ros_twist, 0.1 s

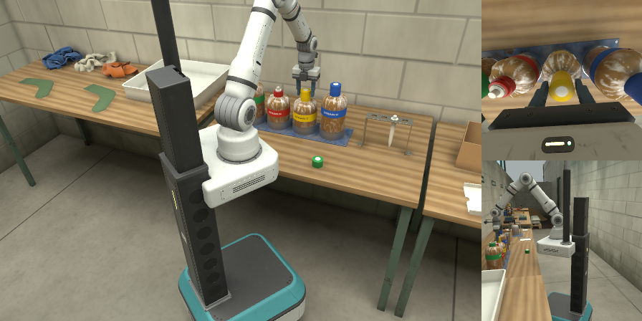R 524 218 193, 1 0 -100, 56 -83 0, 52. Base. Camera -424 -978 966, 36 72 -60, 87 -49 -8

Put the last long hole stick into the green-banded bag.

twist: {linear: {x: 0.013, y: -0.031, z: 0.178}, angular: {x: 0.03, y: -0.03, z: 0.00}}
gripper: {position: 0.028}
cmd_vel: {linear: {x: 0.000, y: 0.000}, angular: {z: 0.00}}
